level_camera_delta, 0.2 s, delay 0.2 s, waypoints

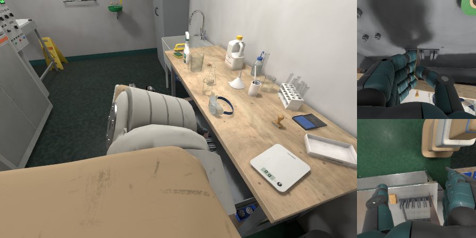R 325 453 -375, 0 100 0, -16 0 99, 156, tips 0 -96 181, 43 93 184, 14 93 184, -14 93 184, -43 93 184. L 121 707 655, 68 73 -10, -1 14 99, 0, tips 0 11 178, 43 -10 183, 14 -10 183, -14 -10 183, -43 -9 183. Camera 1561, 0 67 74, 100 0 0

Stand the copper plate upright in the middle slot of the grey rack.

R500500500500500500500 L503503500499499500501t500483493i500509496m500511495r500511495l500509496
